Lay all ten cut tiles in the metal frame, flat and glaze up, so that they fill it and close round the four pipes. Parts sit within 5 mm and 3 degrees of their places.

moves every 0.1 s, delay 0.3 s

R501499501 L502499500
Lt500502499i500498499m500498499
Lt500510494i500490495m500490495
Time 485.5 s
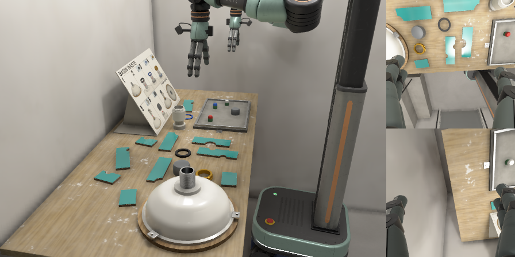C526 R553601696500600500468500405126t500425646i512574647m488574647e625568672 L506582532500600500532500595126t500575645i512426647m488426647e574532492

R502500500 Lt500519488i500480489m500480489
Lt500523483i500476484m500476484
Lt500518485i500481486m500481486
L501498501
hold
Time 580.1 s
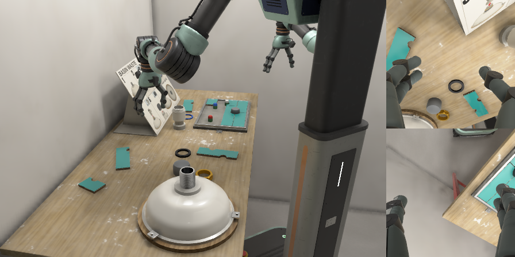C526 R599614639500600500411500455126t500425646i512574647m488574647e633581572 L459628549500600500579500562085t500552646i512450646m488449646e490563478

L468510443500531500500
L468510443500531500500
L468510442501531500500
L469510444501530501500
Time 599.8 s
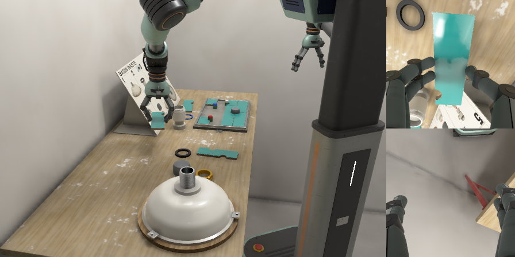C526 R633614641500600500405500468126t500425646i512574647m488574647e657581570 L471633550495600501400495494043t500530645i512470646m488470646e487538482

L537499554500506502500
L537499555500506503500
L538499555500506503500
L537500554500506503500
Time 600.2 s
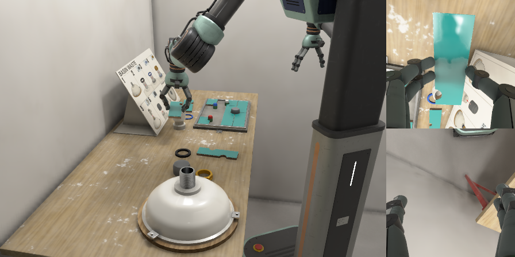C526 R633614641500600500405500468126t500425646i512574647m488574647e657581570 L486632571492600501400492502043t500530645i512470646m488470646e509568496

L538500555500506502500
L537500554500505502500
L536503554500505502500
L532515549500505503500
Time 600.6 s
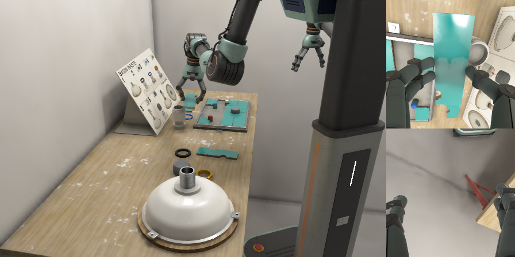C526 R633614641500600500405500468126t500425646i512574647m488574647e657581569 L499632592489599502401489510043t500530645i512470646m488470646e528579514

L527529541500504502500
L517539524500503501500
L507539510
L501525500
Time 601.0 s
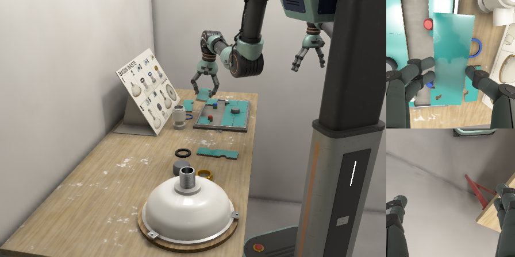C526 R633614641500600500405500468126t500425646i512574647m488574647e657581569 L514637616486599502403486518043t500530645i512470646m488470646e548579541

hold
hold
hold
L501503499502499500500
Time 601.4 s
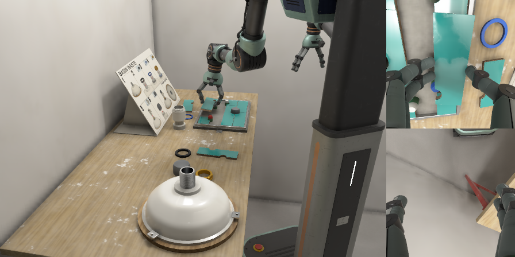C526 R633614641500600500405500468126t500425646i512574647m488574647e657581569 L518649621486599502403486520043t500530645i512470646m488470646e548578545

L501507499
L500508498
L500507499
L500506499
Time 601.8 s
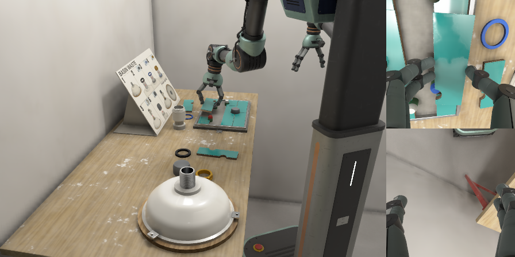C526 R633614641500600500405500469126t500425646i512574647m488574647e657581569 L518650621486599503403485519043t500530645i512470646m488470646e548578544

L501506499
L500506499
L500506499
hold
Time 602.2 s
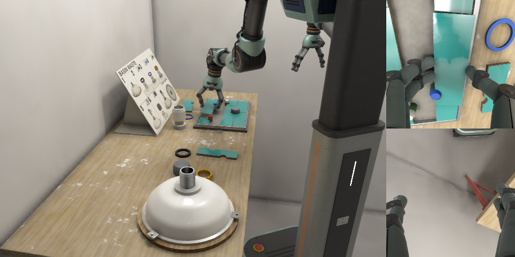C526 R633614641500600500405500469126t500425646i512574647m488574647e657581569 L518654621486599504403485519043t500530645i512470646m488470646e548578544

hold
hold
Lt500490498i500507499m500508499
Lt500497500i500502500m500503500
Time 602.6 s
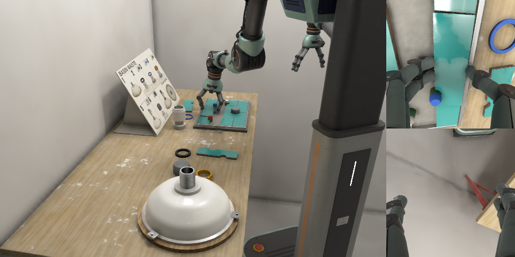C526 R633614641500600500405500468126t500425646i512574647m488574647e657581569 L518656621486599504403485519043t500530645i512470646m488470646e547578545

Lt500501500i500499500m500499500
Lt500502500i500498500m500498500
Lt500503500i500496500m500496500
Lt500506500i500495500m500494500
L501500499i500495500
Lm500496500
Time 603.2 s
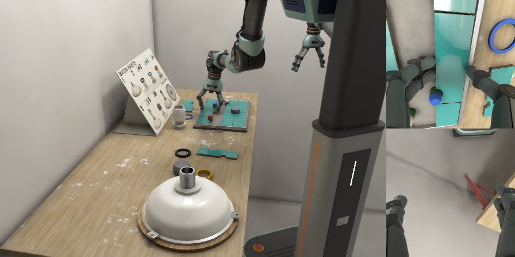C526 R633614641500600500405500468126t500425646i512574647m488574647e657581569 L517656621486599504403485519045t500532646i512469646m488469647e547578545

Li500496500
Lm500496500
L501499499i500496501
L501493499
L500485499
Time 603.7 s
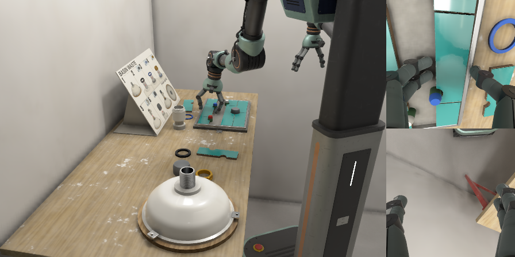C526 R633614641500600500405500468126t500425646i512574647m488574647e657581569 L517656621486599504403485519055t500537645i512465646m488465646e547578545

L500478499i500499500m500501500
L501477499i500501500
L501484499
L500493499i500502500
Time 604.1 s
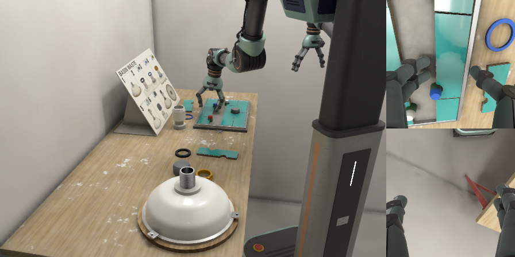C526 R633614641500600500405500468126t500425646i512574647m488574647e657581569 L518651621486599504403485519058t500537645i512462647m488462646e548578543

hold
hold
hold
hold
L500499500
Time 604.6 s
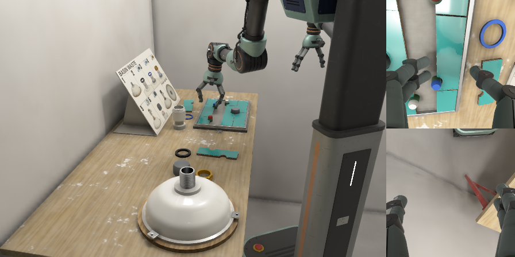C526 R633614641500600500405500468126t500425646i512574647m488574647e657581569 L518647621486599504403485519057t500537645i512463647m488463646e549578543

hold
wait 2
L500490486t500509500i500492500m500492500
L501483470t500517500i500483500m500484500
L502486451500501499500t500522500i500476499m500476500
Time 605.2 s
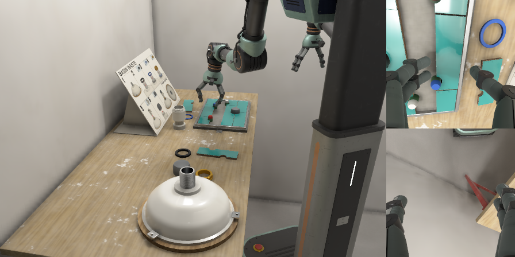C526 R633614641500600500405500468126t500425646i512574647m488574647e657581569 L518647621486599504403485519057t500537645i512463647m488463646e548578543

L502494440499502498500t500526500i500473499m500476500
L502499434499502497500t500527497i500473497m500473497
L502500436499501497500t500527492i500474492m500474492
L502500435499501497500t500519491i500481491m500480491
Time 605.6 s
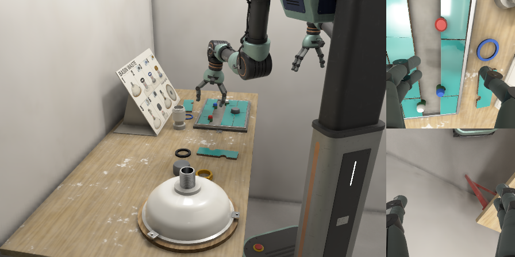C526 R633614641500600500405500468126t500425646i512574647m488574647e657581569 L518643607487599504403486520095t500556646i512444647m488444647e551581532

L502500437499502497500t500511494
L502500435498502497500
L502500435498502497500t500503499
L502500436499501497500t500501499
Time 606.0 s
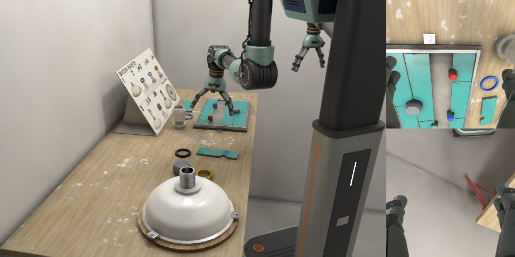C526 R633614641500600500405500469126t500425646i512574647m488574647e657581570 L519643581491600503403490522126t500586639i512415640m488416640e549582507

L503500434499501496500m500499500
L503501436499501497500
L502503438499502497500
L502512451
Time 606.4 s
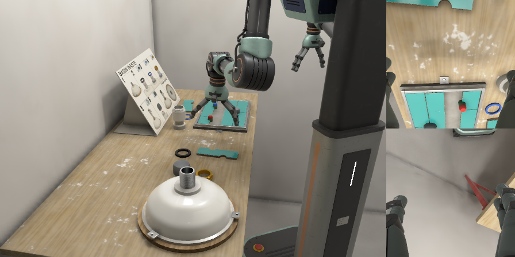C526 R633614641500600500405500468126t500425646i512574647m488574647e657581570 L520643551496600502403495524126t500589637i512412638m488412638e537568474

L502520465499501498500
L501516481
hold
hold
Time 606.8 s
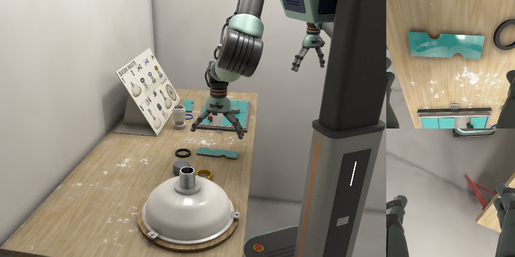C526 R633614641500600500405500469126t500425646i512574647m488574647e657581570 L521646531499600501404498526126t500589637i512412638m488412638e528555460

hold
L502514500
L503528500
L503531500
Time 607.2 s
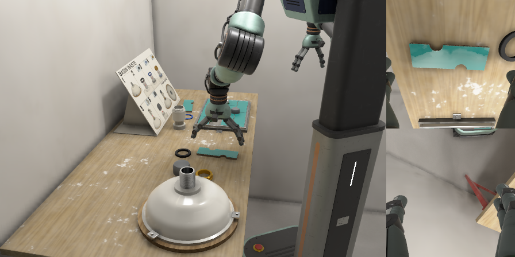C526 R633614641500600500405500469126t500425646i512574647m488574647e657581570 L521649528500600500404500527126t500589637i512412638m488412638e529553459

L502525500
L501514500
hold
hold
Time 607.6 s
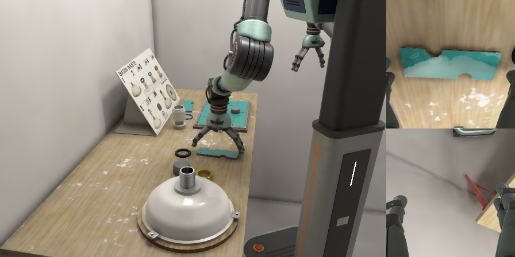C526 R633614641500600500405500468126t500425646i512574647m488574647e657581570 L522661529500600500404500527126t500589637i512412638m488412638e537560463

hold
Lt500495504i500505504m500506504
hold
Lt500494504i500505504m500506504
Lt500493504i500507504m500506504
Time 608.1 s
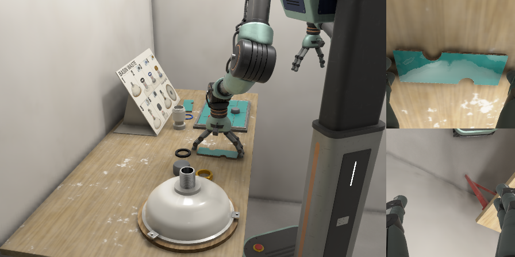C526 R633614641500600500405500468126t500425646i512574647m488574647e657581570 L522662529500600500404500527126t500589637i512412638m488412638e537561464

Lt500494503i500507504m500506503
Lt500499500i500507504m500507504
Lt500498501i500503502m500504502
Lt500493504i500507503m500507503
